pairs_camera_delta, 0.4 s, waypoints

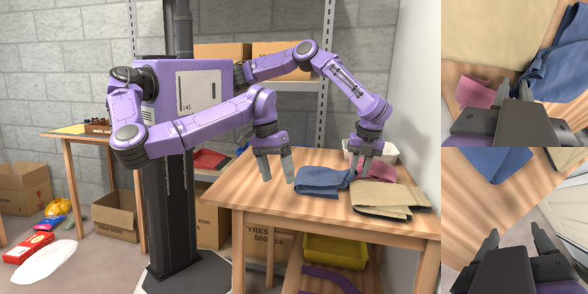R 156 82 814, 26 95 19, 64 -2 -77, 70. L 445 80 970, -4 91 41, -95 -16 27, 24. Base. Camera 393, -1 -96 -28

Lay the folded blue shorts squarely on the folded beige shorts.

R: position x=+0 y=+0 z=+0 | L: position x=+32 y=-25 z=-12 rotation rx=-1.2 ry=+1.2 rz=-4.2 grip=+9 | base forward=+0 left=+0 turn_left=+0.0
